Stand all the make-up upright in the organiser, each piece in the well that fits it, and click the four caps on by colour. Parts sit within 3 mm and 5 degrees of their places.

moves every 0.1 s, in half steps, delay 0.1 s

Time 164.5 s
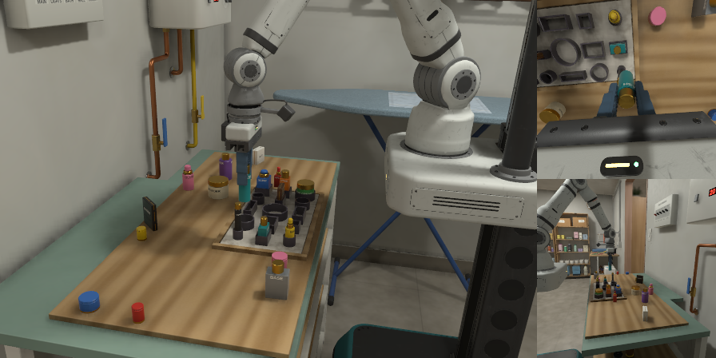C521 R492595489501600500479500402024e548463508

R515520607
R515524605
R514526603
R514530603
R516534603
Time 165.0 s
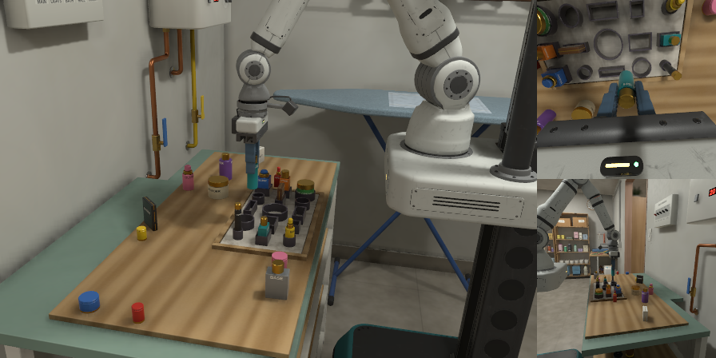C521 R496599516501600500479500402024e546463521

R515540597
R512544585
R508540558
R504532528
R502518508
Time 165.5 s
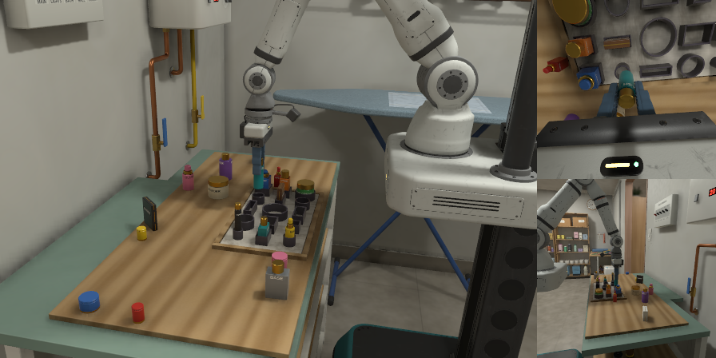C521 R499609538501600500479500402024e541467533

hold
R500500500
R500500500
hold
R500504500
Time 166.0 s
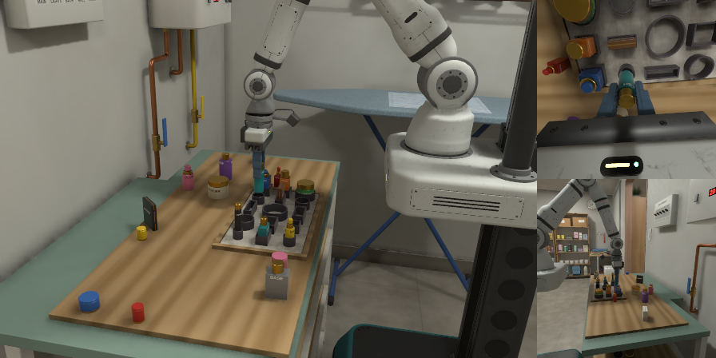C521 R499612539501600500479500402024e539469534

R500514500
R500524500
R500532500
R500530500
R500526500
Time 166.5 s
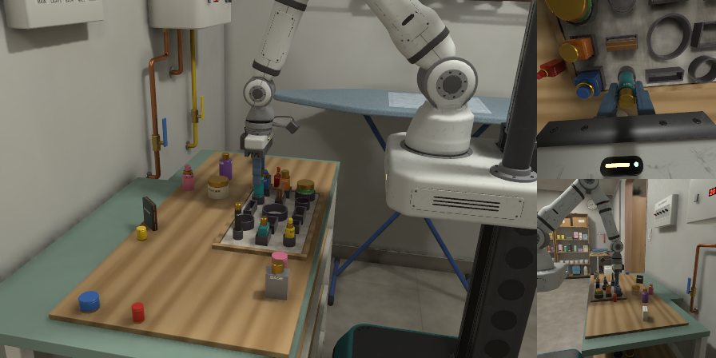C521 R499617539501600500479500402024e536472534

R500516500500500500509
hold
hold
hold
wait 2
R500486500
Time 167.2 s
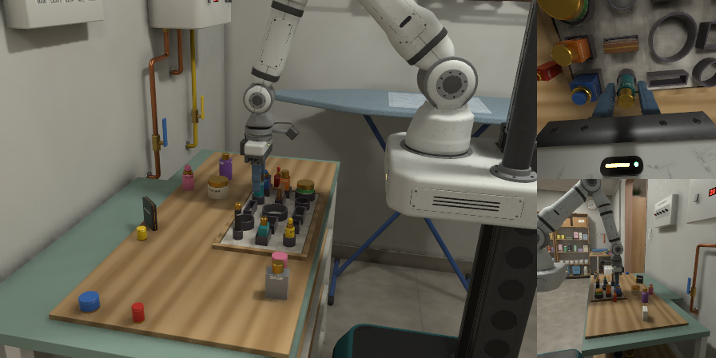C521 R499620539501600500479500402033e533474535

R498468500
R495446503
R485436507
R461446521
R438470534500500500536
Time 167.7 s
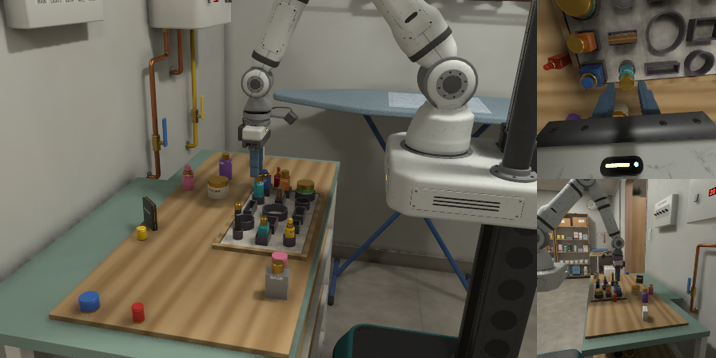C521 R497609540501600500479500402033e539469534

R420498546
R412518548
R416534547
R425542541
R451542529
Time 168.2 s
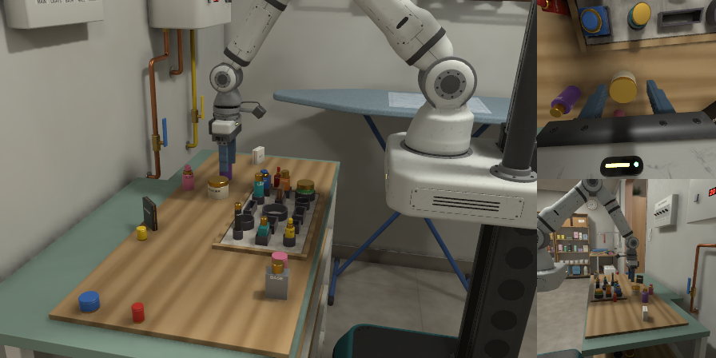C521 R477612551502600500479500402063e532476540

R476534513
R495518503
R498506500
hold
hold
hold
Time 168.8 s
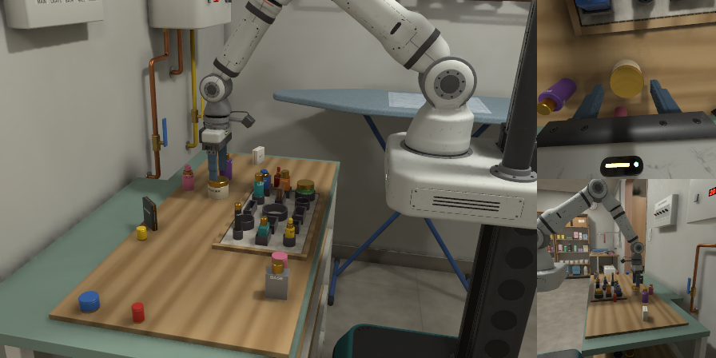C521 R472618553501600500479500402069e526484542

R502508500
R502518500
R500530500
R500534498
R500530498
R500520500500500500483
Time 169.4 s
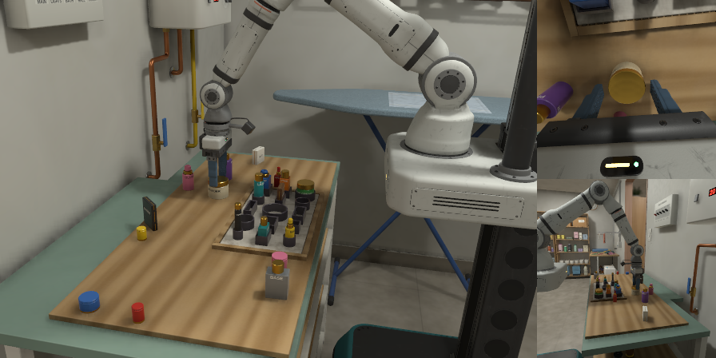C521 R472623553501600500479500402069e523487543

R500512500
hold
hold
R502500500
hold
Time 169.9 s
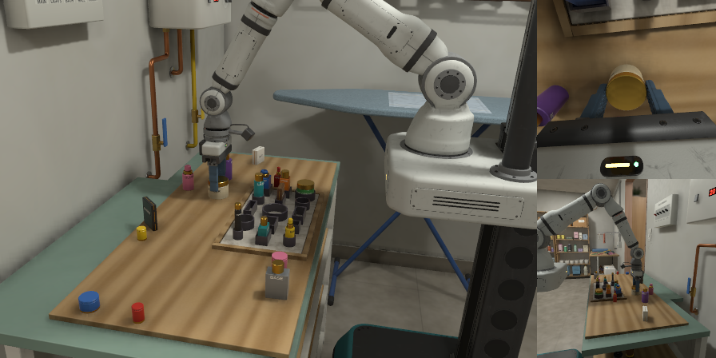C521 R472626553501600500479500402054e522489543

hold
R502484500
R504464499
R509432492500502500500
R519410482500504500500
R537406463500514500500
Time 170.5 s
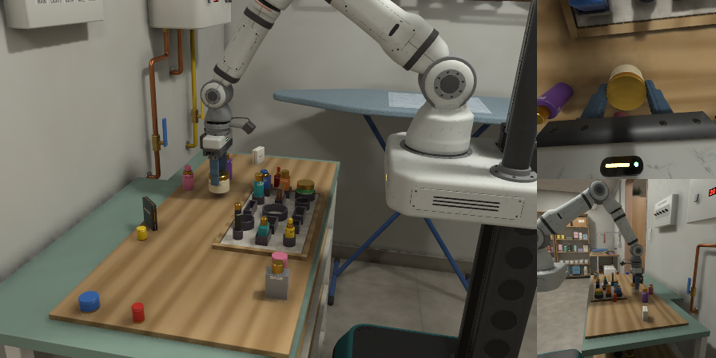C521 R473619553501600500479500402054e525484542

R555416449500522500500
R568438436500526500500
R577456428500528500500
R584476423500528498500
R584488423500528498500
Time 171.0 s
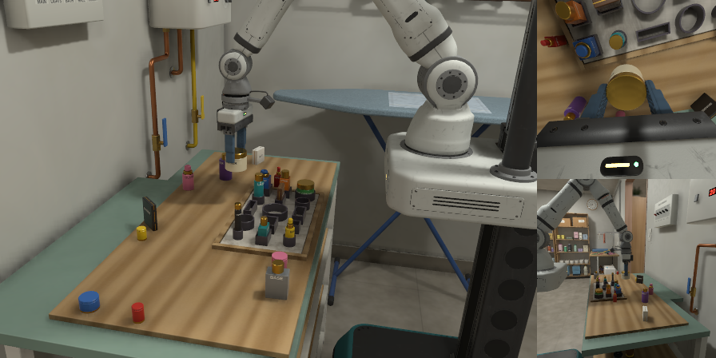C521 R486601540501600500462501408054e541467533

R582508423500528500500
R578526428500526500500
R565554441500520498500
R546572457498512498500
R524570476498506500500
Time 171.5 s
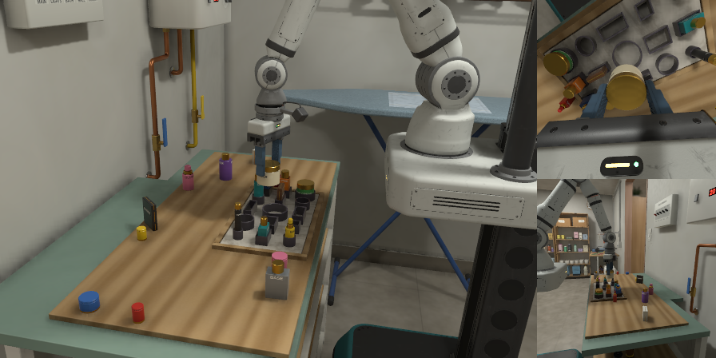C521 R506604522501600501442501419054e547462523

R510550492
R504524499500500500500
R500508500
hold
hold
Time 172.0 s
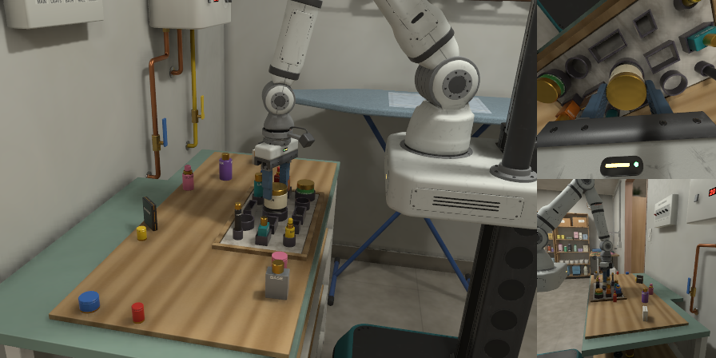C521 R510616519501600500440501420054e539468521

hold
R500508500
R500518500
R500528500
R500532500
R502528500
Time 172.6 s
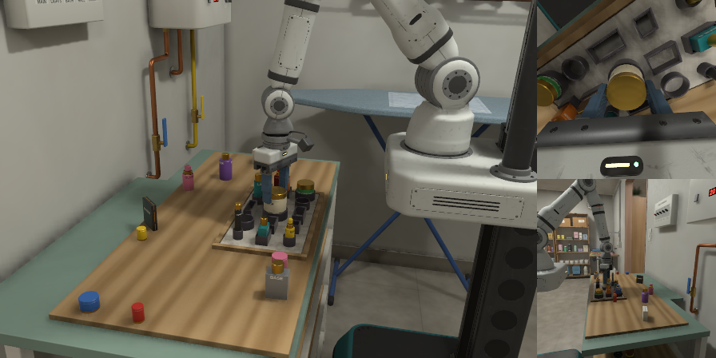C521 R509619519501600500440501420054e536471521

R500522500500500500509
hold
hold
hold
hold
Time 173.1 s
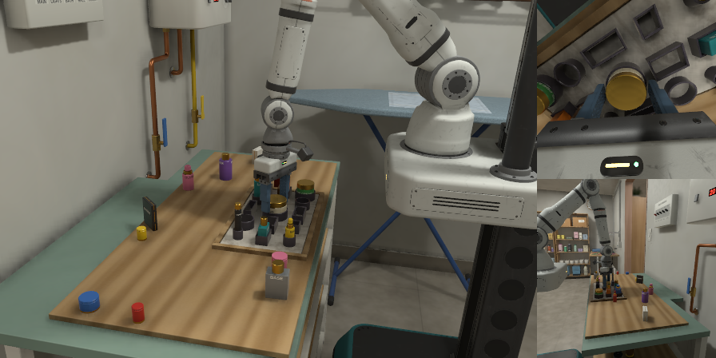C521 R510623519501600500440501420063e532474521

R500500500
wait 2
R500486500
R500468502
R497440507
R493424516
R480426539500502500500
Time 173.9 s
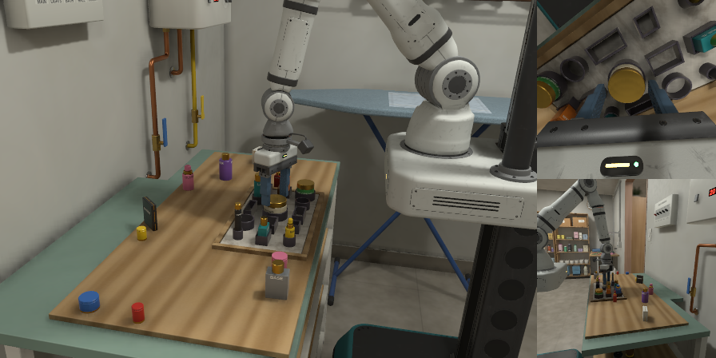C521 R509617519501600500440501420063e537470521

R467442564500504500489
R457462585
R453476594500504500500
R451486596500504500500
R449490597502504500500
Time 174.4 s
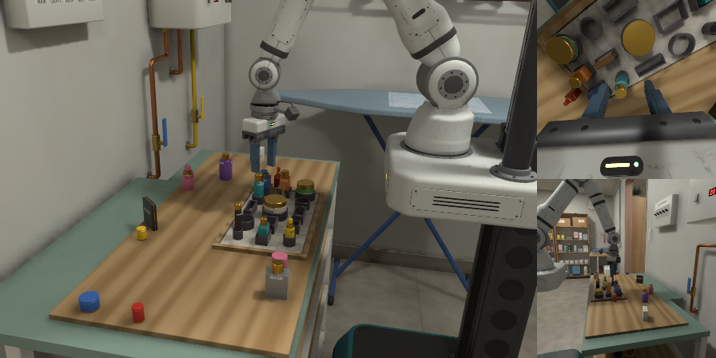C521 R501604535501600500438500422052e545463531

R449490597502504500500
R449490597
R449490597500504500500
R449494597500504500500
R449498597
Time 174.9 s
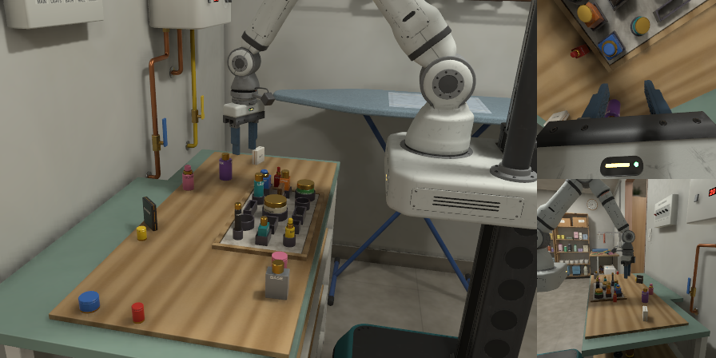C521 R488602560502600499435501424052e541468544

R451506595502504502500
R455522587
R461534574
R476538548500502500500
R489534523
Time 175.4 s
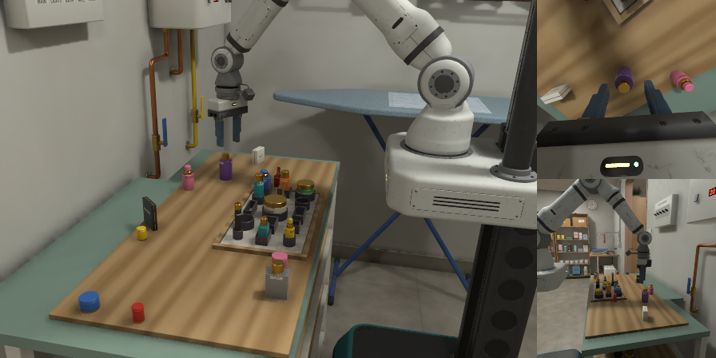C521 R476605582501600500433501425052e534479556

R499520504
hold
hold
hold
hold
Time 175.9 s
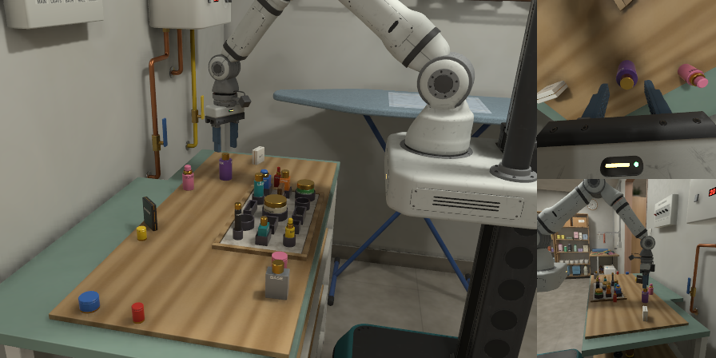C521 R474610585501600500433501426052e532483559

R500514500
R500530500
R500548500
R500552500
R500546500
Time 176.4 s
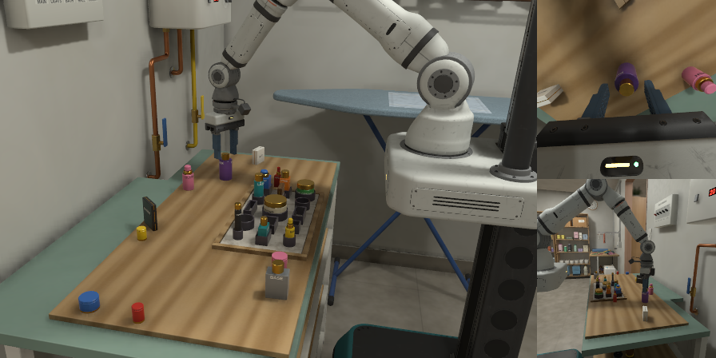C521 R474617585501600500433501426052e530486560

R500532500500500500483
R500516500
R500508500
R500502500
hold
